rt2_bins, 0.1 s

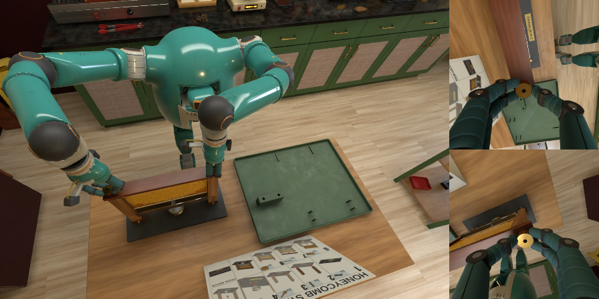R 507 -326 1169, 0 0 -100, -32 -95 0, 17, tips 0 -17 145, 12 16 146, -12 17 146. L 503 -31 1168, 1 0 -100, -97 25 -1, 17, tips 0 19 144, 12 -15 146, -12 -15 146. Base. Camera 789 -107 1742, -50 18 -85, 25 97 6

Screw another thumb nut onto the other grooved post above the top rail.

0 128 128 129 128 128 93 251 128 128 128 128 128 128 128 128 128 129 128 128 128 128 92 251 128 128 128 128 128 128 128 128 128 128 128 128
